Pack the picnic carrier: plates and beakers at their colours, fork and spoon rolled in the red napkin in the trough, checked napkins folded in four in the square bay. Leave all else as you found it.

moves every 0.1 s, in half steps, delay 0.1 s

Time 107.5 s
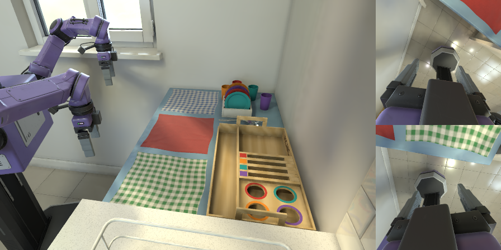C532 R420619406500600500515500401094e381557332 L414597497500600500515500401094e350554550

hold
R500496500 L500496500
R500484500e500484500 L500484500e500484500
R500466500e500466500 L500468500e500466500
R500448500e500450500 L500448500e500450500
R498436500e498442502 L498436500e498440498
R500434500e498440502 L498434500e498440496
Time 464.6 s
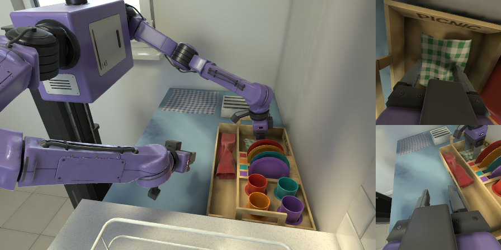C532 R497613385530553579594500465048e414542311 L568642430515599497482500402079e497569484

L498470500500500500504
L496460498
L494452494500500500504
L490446490e503500514
L488444489
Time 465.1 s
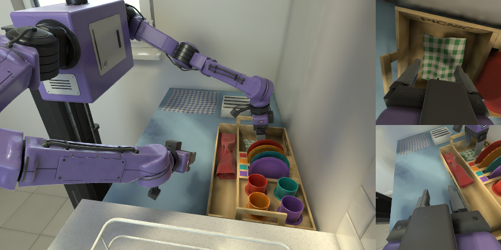C532 R497612385530553579594500465048e414542311 L568635429516599497482500402088e498569487

L488452491
L492462494
L494476496
L498488498500500500503
hold
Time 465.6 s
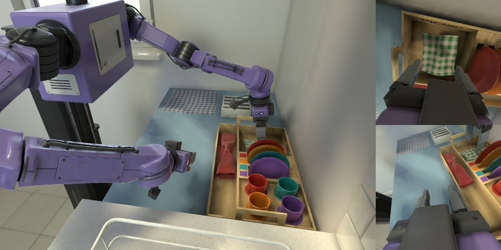C532 R497613385530553579594500465048e413542311 L566626428516599497482500402091e499568490

hold
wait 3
L518508491498500490493
L535518482495500482500
L549526476493500474500
L553528473493500472493
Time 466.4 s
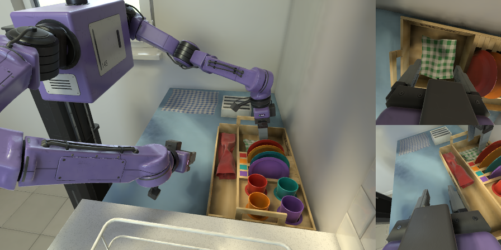C532 R497613385530553579594500465048e413542311 L569628426521598496482500402084e499568489

L545530476493500476500
L535532482495502480493
L520534491
L510534496498500494493
L504534498
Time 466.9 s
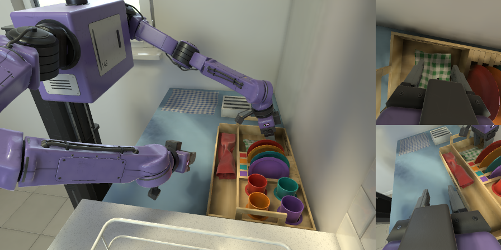C532 R497613385530553579594500465048e413542311 L577634422535594493481499402062e498567483

L500532500500500498493
L500528500
L500522500500500500493
L500520500
L500516500500500500497
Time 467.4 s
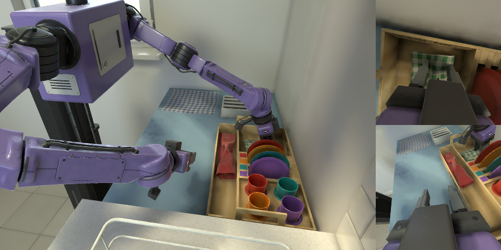C532 R497613385530553579594500465048e413542311 L577640422535593493481499402048e497567480

hold
hold
L500506502
hold
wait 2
L500506504500500500506
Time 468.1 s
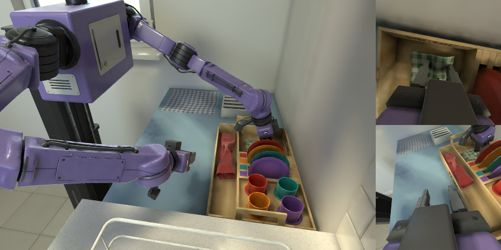C532 R496612385530553579594500465048e414542311 L577641422535593493481499402046e496567478

L502506508500500500512
L502506510
L501506512500500502506
L501506514e498510508
L501506514500500502506
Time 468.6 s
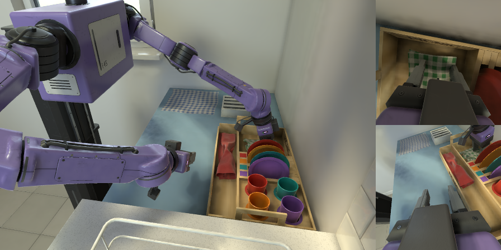C532 R496612385530553579594500465048e413542311 L577641423535593492481499402063e496567480

L501506512
L503506512500500500507
L503506514
L503506514
hold
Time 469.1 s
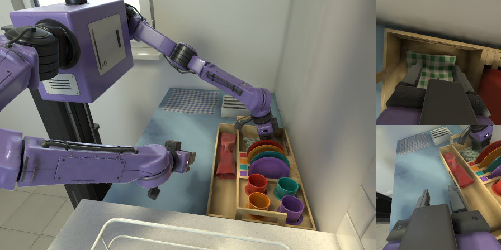C532 R496612385530553579594500465048e414542311 L578641425535593492481499402075e496568481

hold
hold
hold
L498500504
L498492504
L496480504
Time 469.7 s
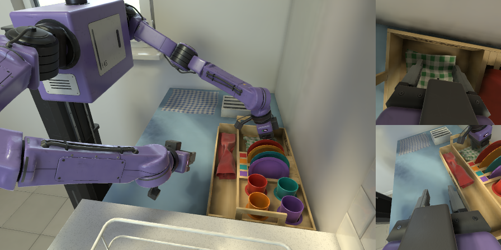C532 R496613385530553579594500465048e414542311 L578641426535593492481499402076e497569483

L494468504500500502503
L482458507502500506500
L471454511503500512504
L459452514505500518500
L457452518505498520500e505504528
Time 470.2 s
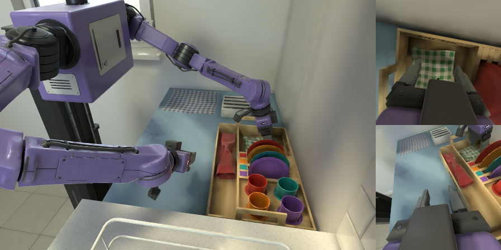C532 R497612385530553579594500465048e414542311 L575634427532595493481499402083e498569489

L461458518505498518500
L467466514505500516500
L480478509
hold
hold
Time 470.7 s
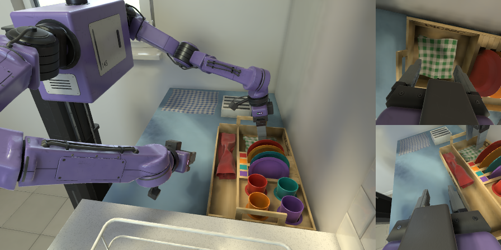C532 R497612385530553579594500465048e414542311 L568627430521598496481500402083e499570493

hold
hold
L508504492498500496493
L519510485498500492500
L533518474497500488500
L544524466497498482500
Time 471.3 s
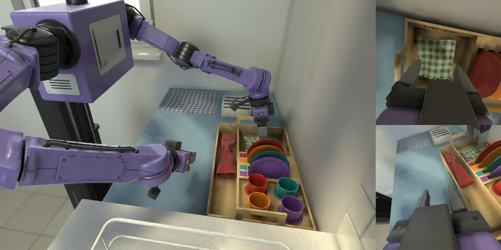C532 R497612385530553579594500465048e414542311 L569628428523597496481500402083e499569492

L550526458495500480500
L552526458495500478500
L542528468497500482493
L529530481499500486500
L514534491498500492493
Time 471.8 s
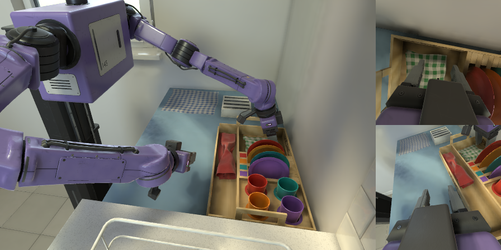C532 R497613385530553579594500465048e414542311 L579634421535593494482500402069e497564477

L506534496
L502532498498500498493
L500526502e473474437
L498520502500500498493e480484453
L498512502e493498486
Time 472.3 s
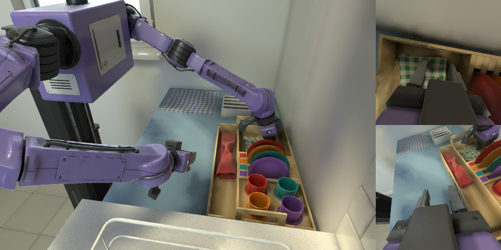C532 R497612385530553579594500465048e414542311 L580640420537593493482500402047e494561469

L498500502500500500493e511520525
L496490500e518528551
L494472504500500500493e524536575
L486460505500500502500e524534581
L462460506502500510493
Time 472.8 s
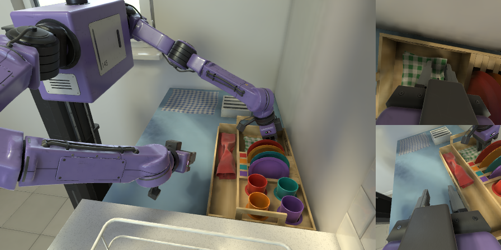C532 R497613385530553579594500465048e414542311 L579638420537593493482500402034e495564473

L439468509505500522500
L419478510506500532493
L411488510508500538500
L421502510506500536495e496514508
L440516507507500528500e490512494
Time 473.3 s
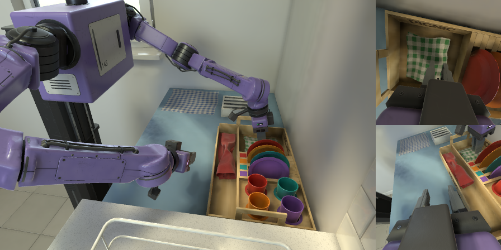C532 R497613385530553579594500465048e413542311 L566633422521598496482500402014e498569485

L462530504503500518500
L480536501
L492536500
L498530500
L500524500
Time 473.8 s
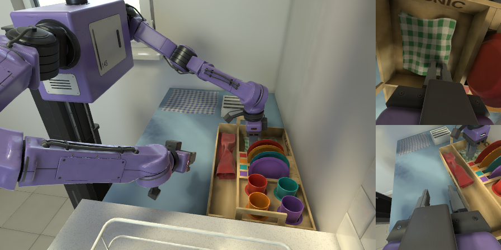C532 R497613385530553579594500465048e414542311 L559639422511599498481500402015e496571483

L500518502
L500506500
L500496502
L500478502
L502462504500500500512
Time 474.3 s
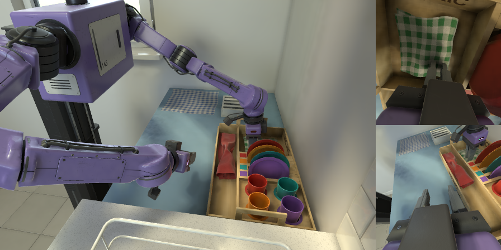C532 R497613385530553579594500465048e414542311 L559641423511599498482500402015e496571483

L506450510e509500520
L511446517500500498538
L521444527500500494500
L526446535498500490513
L528454535498500490500
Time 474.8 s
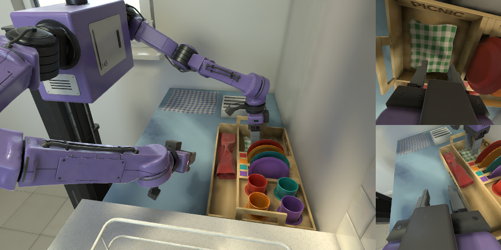C532 R497613385530553579594500465048e413542311 L561631425513599498481500402065e497571488

L523464529498500492500
L515478519
hold
hold
hold
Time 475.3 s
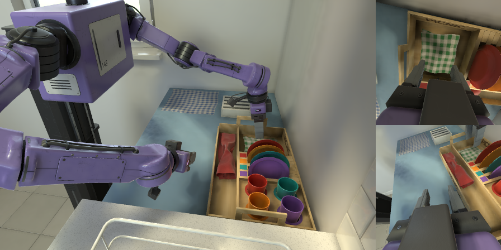C532 R497613385530553579594500465048e413542311 L565625430517598497481500402066e499570494

hold
R496502502496498502500 L488492505500506502500
R492504502490498504500 L473484511502514504500e495514524
R488506503482496507500 L455472518502524506500e494518542
R484506505476496509500 L441462525504534508500e493518552
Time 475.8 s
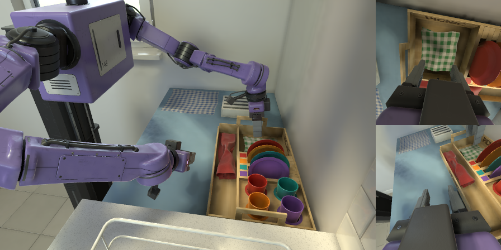C532 R496613385529556578594500465048e413542311 L563624431516599497477500403066e499570496

R480508507471494511500 L432458531504538508500e493516560
R478510507467494510500 L428460537504542510500e495512560
R478512507467494510500 L430468543506542510500e493510560
R480512505469494511500 L434476549508544510500e491508562
R482512505469494511500 L435486557508544508500e489506564
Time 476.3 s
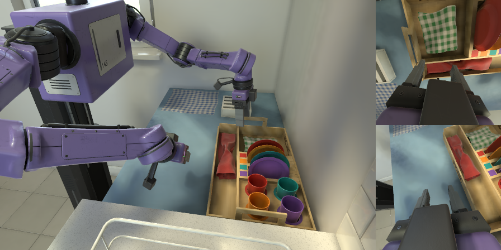C532 R492615386521573565595500469048e414541311 L549616438510599495452501412066e498574508

R482510505470496509500 L439494563510544508500e485506565
R482508505470496509500 L441500569510544508500e483504569
R482508505472496507500 L440506571510546508500e479506569
R482510505472494509500 L442508573510546508500e477504571
R484510505472494509500 L442508575510546508500
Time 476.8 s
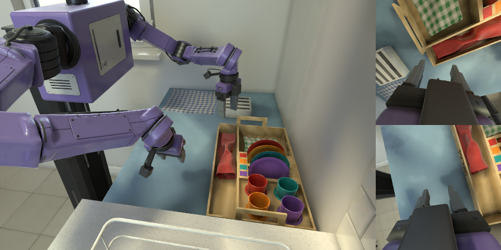C532 R488617387515586550596500472048e418541311 L537615451504600499427502432066e494575522

R484510505470494509500 L444508575510544508500e478484575
R484510505470496507500e538508506 L442508575510544508500e478476575
R484508505470496507500 L442510575510544508500e474478573
R482508505472496507500 L442512575510546508500e467486568
R484508503474496507500 L442516577510544506500e459490568
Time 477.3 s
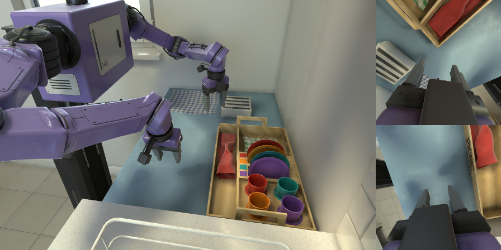C532 R484619388508595531597500476048e425542312 L525617466500600505409502458066e489573537

R484510505474496507500 L440520579510544506507e453490568
R482512507476496507500 L438526585508542504500e442490573
R482514509478496507500 L438532591508542502504e434486577
R482514509480496505500 L435538593508540502500e434470579
R484514507482496505500 L435540593510540500505e436452579
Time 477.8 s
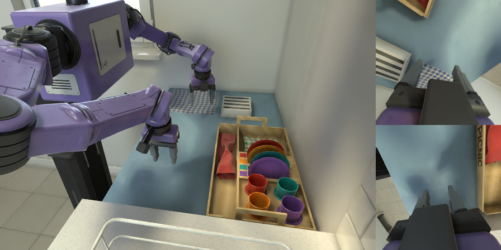C532 R481622390503599513598500479048e436543315 L512622485500599511401501490077e476570554

R484516507482496503500 L435542593510540500500e436444573
R486516505482498503500 L436542589508538500503
R488514505484498503500 L444536577508532502500
R492508506488498503500 L457526562506526500500
R494506502 L474516539504516500500
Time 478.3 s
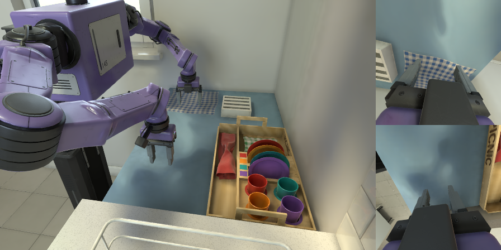C532 R478624391500600502598500481048e443544317 L500630500503599516401501513085e466560566

hold
hold
R500500500
hold
hold
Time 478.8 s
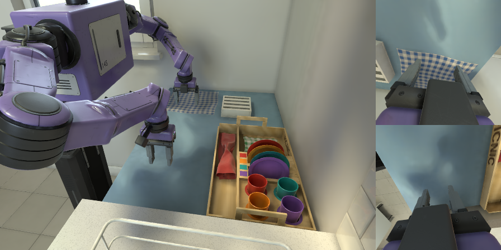C532 R477625391499600500598501481048e445544318 L498631504504599517402501518085e462556569

hold
L503514516502500500500
L506528534506500500500
L510540549508500498500
L510542551508500498500
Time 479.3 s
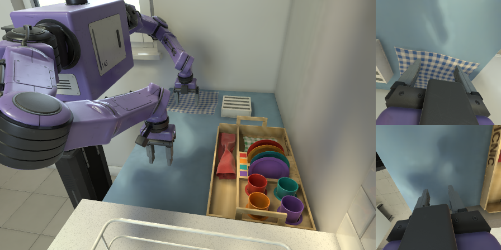C532 R477625391500600500598500481048e445544318 L499635508504598519402500518085e462556569

L506540538506500498500
L503536524
L501530512
L502526504
L500522500
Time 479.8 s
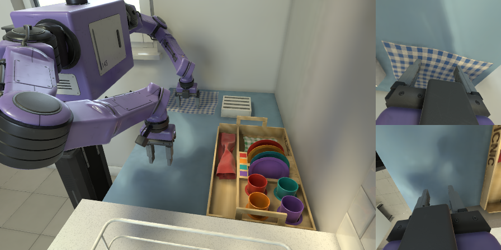C532 R477625391500600500598500481048e445544318 L500641513504597522402500518085e461556570

L500518500
L500512498
L500506500
hold
hold
L499502488498500500500e496512498
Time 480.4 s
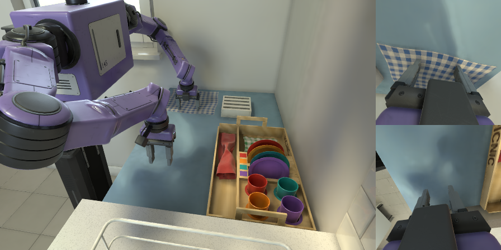C532 R477625391500600500598500481048e445544318 L500644513504597522402500518085e461557569

L495502474496500500500
L490504453492500502500
L487504439490500502500
L485504429488500501500
L486504423488500501500
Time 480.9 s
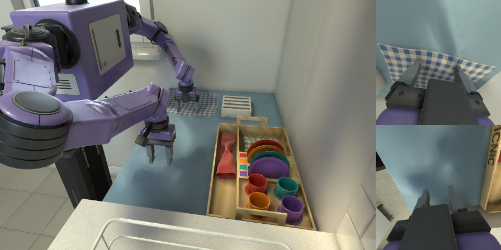C532 R477625391500600500598500481048e445544318 L498644506503598518402500519085e462561567

L486504421486500501500e511546473
L486504421486500501500
L484504423486500501500
L484504421486500501500
L484504421488500501500
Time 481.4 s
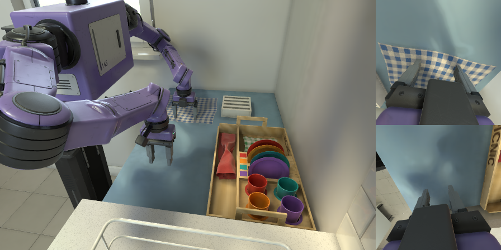C532 R477625391500600500598500481048e445544318 L495645489502600508402500519085e465571561

L484504421488498501500e512544463
L486504421488498501500e510546460
L484504421488500501500e510546456
L484504419e514546451
L484504417e519548441
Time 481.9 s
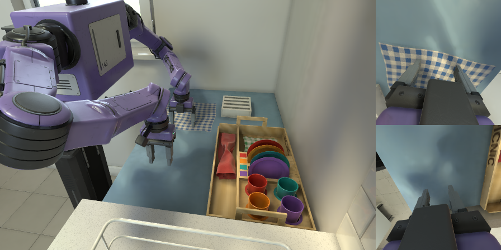C532 R477625391500600500598500481048e445545318 L493645475500600501402500519085e468578555

L484502415e519548433
L484502413e519546429
L482502413e520542427
L482502413e518538425
L482502415e516536423
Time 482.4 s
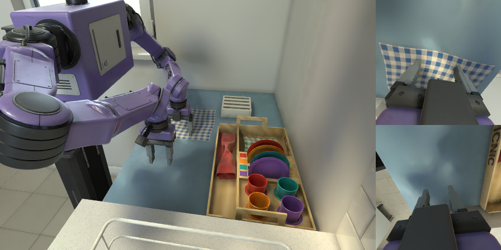C532 R477625391500600500598500481048e445544318 L489645458500600500402500519085e472587542

L482502415e514532421
L484502415e514528421
L484502413e512524418
L484502413e510520418
L484502417e506518420
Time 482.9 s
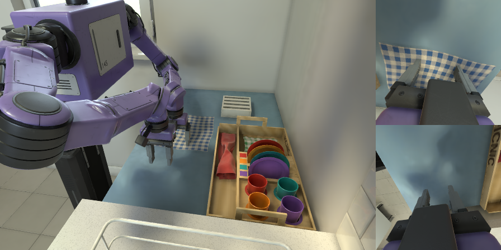C532 R477625391500600500598500481048e445544318 L486645439500600500402500519085e476594522

L485502429e503514432
L489502443
L492502464
hold
hold
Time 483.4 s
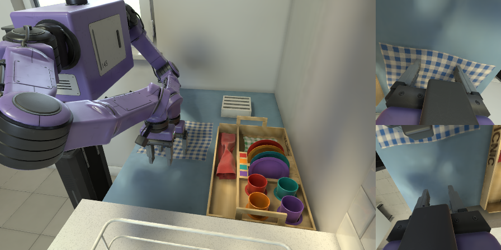C532 R477625391500600500598500481048e445545318 L484645429500600500402500519085e477595512

hold
hold
L502494502
R500500502 L502482506500498500497
R502502508 L505464516e507492514
R503504518 L507454528500500500493e509488524
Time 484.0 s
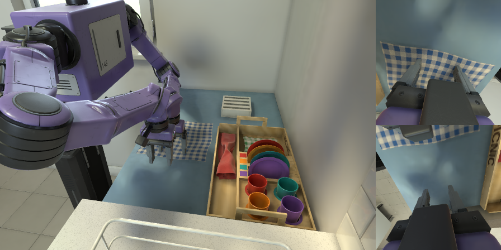C532 R477625391500600500598500481048e445545318 L484643429500600500402500518082e477595513

R506510540 L511458557e505486552
R509516565 L516470583500500500493e500480580
R512520583 L521482605e491476602
R516520591 L523488613500500500493e485470609
R515520595 L524490617e479464611
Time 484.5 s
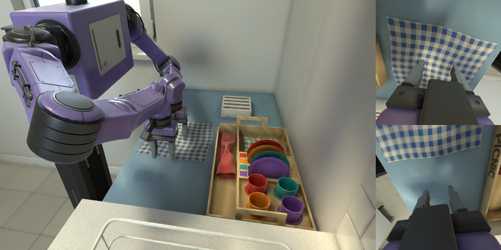C532 R479628402499600500598501481048e454547324 L487636443500600499402501518061e477592523

R514520593 L522492615502500500493e475456609
R512524589 L521496611e469452603
R512530583 L519504603502500500493e468452593
R513538573 L518514587e468460575
R509542561 L515524569e471468557
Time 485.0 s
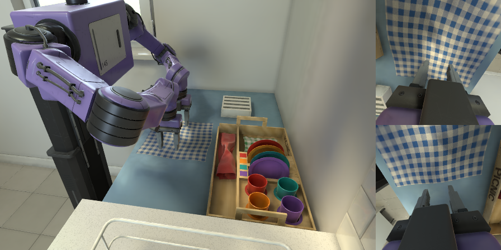C532 R482633420499600500598501481048e469552339 L491636465501600500402501518047e472584545

R508540544 L510526549e476478537
R505534530 L506522532e483486525
R503522516500500498500 L503514518
hold
L502502504
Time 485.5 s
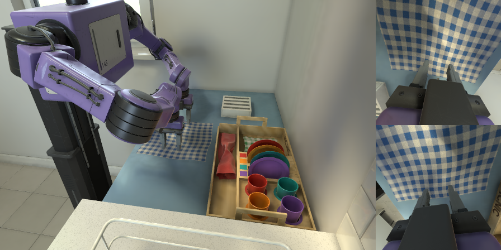C532 R483640428500600500598500481048e474558349 L493640474500600500402500519047e467579554

hold
hold
hold
R500510504 L502510504
R502520508 L504520506
R502526508 L504526508
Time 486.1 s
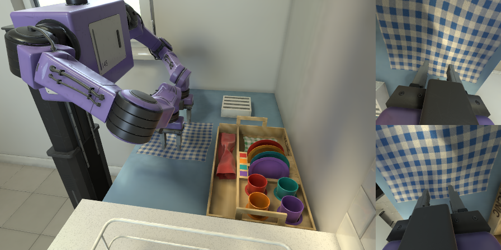C532 R483641428500600500598500481048e474558349 L493641474501600500402500518047e467579554

R502524506e498518510 L504524504
R500518502e494516502 L502520502
R500514500 L500514500
hold
hold
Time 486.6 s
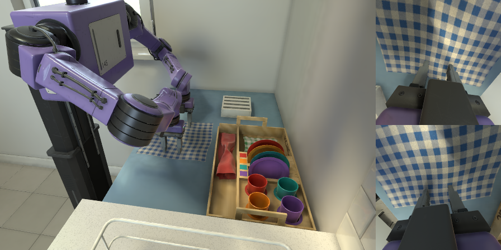C532 R483645429500600500598500481048e473561351 L494645475500600500402500519047e466579554

R498504500500500500497
L500504500500500500497
R498504500500500500497
R500504500500500500490
hold
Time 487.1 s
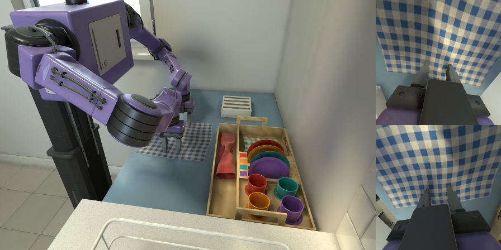C532 R483645429500600500598500481035e473561351 L493645475500600500402500519044e466579554

R500504498500500500509
hold
hold
hold
R500504498500500500493 L500504500500500500493
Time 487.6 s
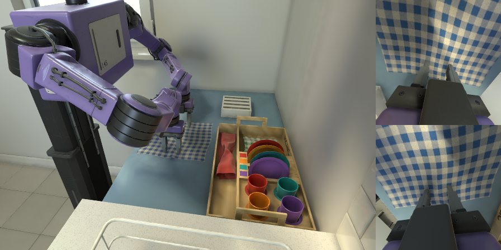C532 R483645429500600500598500481044e473561351 L493645475500600500402500519044e466579554

hold
R500504498500500500493 L500504498500500500493
R500504496
R500504496500500500493 L500504496500500500493
R498504494
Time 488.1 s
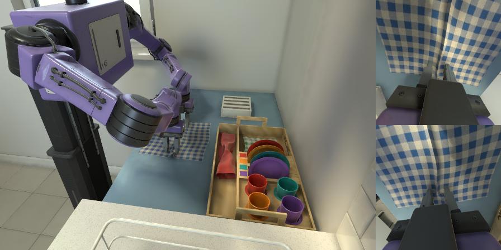C532 R483645429500600500598500481023e473561351 L493645475500600500402500519023e466579554

R498504494500500500493 L500504496500500500493
L500504494
R500504494498500500494 L500504494500498500494
hold
R500504496500500500497 L500504498
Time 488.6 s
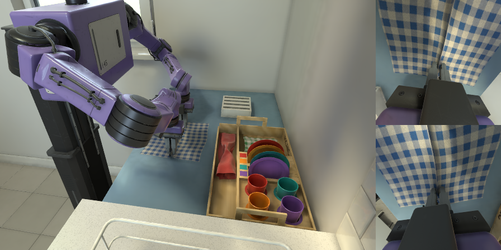C532 R483645428500600500598500481011e473561350 L493645474500600500402500518010e467580553

hold
R500504498500500502497 L500504498500500500497
L500504498500500500497
R500504496 L500504498500500500497
hold
